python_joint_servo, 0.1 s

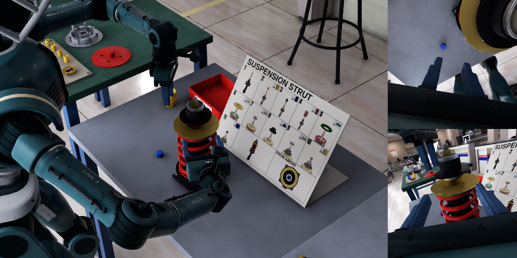R joints 57 50 -88 82 4 51 -124, 487 -102 971, 13 99 1, 99 -13 0, 80. L joints 84 30 -84 101 85 -94 -137, 447 94 1003, 0 1 -100, -45 -89 -1, 36. Torso joints 446. Base. Camera 147 -1304 2022, 20 75 -63, 96 -29 -4
right.servo_j([1.003, 0.865, -1.544, 1.433, 0.072, 0.895, -2.165])
right.gripper.move(0.080)
left.servo_j([1.459, 0.522, -1.465, 1.755, 1.483, -1.649, -2.385])
left.gripper.move(0.036)
torso.move(0.446)
base.move(0.000, 0.000, 0.000)

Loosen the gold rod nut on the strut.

left.servo_j([1.527, 0.400, -1.426, 1.620, 1.535, -1.712, -2.462])
